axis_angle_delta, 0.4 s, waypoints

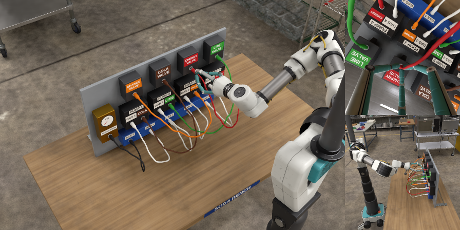R 654 -209 326, 95 -13 -29, 13 99 -1, 8, tips 0 -15 198, 6 6 197, -7 2 196. Base. Camera -272 755 1492, 51 -45 -73, -67 -74 -1

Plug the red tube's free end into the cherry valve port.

position: -0.2 0.0 -0.1; rotation: -0.10 -0.99 -0.13 3.1; gripper: 0.4; thumb: 0.0 0.0 0.0; index: -0.2 -0.2 -0.1; middle: 0.3 0.0 -0.1
